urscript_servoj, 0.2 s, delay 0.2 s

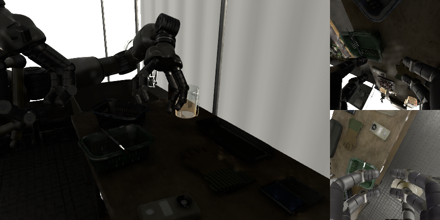R joints 116 19 -68 109 -73 96 17, 499 30 269, 25 24 -94, -14 -95 -28, 25, tips 29 -25 210, 29 25 211, -29 25 211, -29 -25 211. L joints 90 77 -61 109 -57 85 94, 595 434 173, 18 -60 -78, 62 69 -39, 106, tips 29 66 234, 29 -66 234, -29 -66 235, -29 67 235. Torso joints 461. Camera 988 -354 498, -39 84 -38, 91 42 0
servoj([2.0221, 0.3345, -1.1924, 1.9036, -1.2683, 1.6784, 0.2947]) # right
rq_move(224) # right
set_thumb([0.029, -0.025, 0.210]) # right
set_index([0.029, 0.025, 0.211]) # right
set_middle([-0.029, 0.025, 0.211]) # right
set_ring([-0.029, -0.025, 0.211]) # right
servoj([1.5725, 1.3387, -1.0594, 1.9054, -0.9922, 1.4870, 1.6450]) # left
rq_move(121) # left
set_thumb([0.029, 0.066, 0.234]) # left
set_index([0.029, -0.066, 0.234]) # left
set_middle([-0.029, -0.066, 0.235]) # left
set_ring([-0.029, 0.067, 0.235]) # left
set_torso([0.461])

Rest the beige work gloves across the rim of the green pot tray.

servoj([2.0233, 0.3357, -1.1897, 1.9028, -1.2669, 1.6781, 0.2939]) # right
set_thumb([0.029, -0.026, 0.210]) # right
servoj([1.7332, 1.2409, -1.2280, 1.8811, -1.0210, 1.4606, 1.6836]) # left
set_middle([-0.029, -0.067, 0.235]) # left
set_torso([0.459])
